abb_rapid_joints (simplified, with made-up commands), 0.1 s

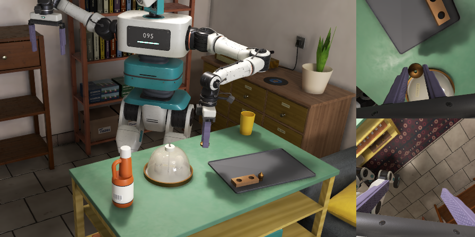R joints 30 112 -4 117 -60 104 -155, 279 -424 375, 0 0 -100, 0 -100 0, 128. L joints 83 62 -90 99 86 -85 -38, 463 340 131, 0 0 -100, 97 26 0, 35. Torso joints 335. Base. Camera 1951 534 914, -89 -19 -42, -23 97 5
T_ROB_R: MoveAbsJ [29.9,111.8,-3.7,117.4,-59.6,104.3,-155.2], v10, fine, tool0;
T_ROB_R: g_MoveTo 128.0;
T_ROB_L: MoveAbsJ [82.8,61.6,-89.9,98.7,85.7,-84.6,-37.9], v10, fine, tool0;
T_ROB_L: g_MoveTo 35.3;
Set_torso [335.3];
Set_base [0.0,0.0,0.0];

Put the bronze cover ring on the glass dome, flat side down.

T_ROB_R: MoveAbsJ [29.7,111.9,-3.3,117.2,-59.3,104.5,-155.3], v20, fine, tool0;
T_ROB_L: MoveAbsJ [86.0,54.8,-89.2,95.6,87.5,-87.9,-34.3], v300, fine, tool0;
T_ROB_L: g_MoveTo 30.8;
Set_torso [333.2];
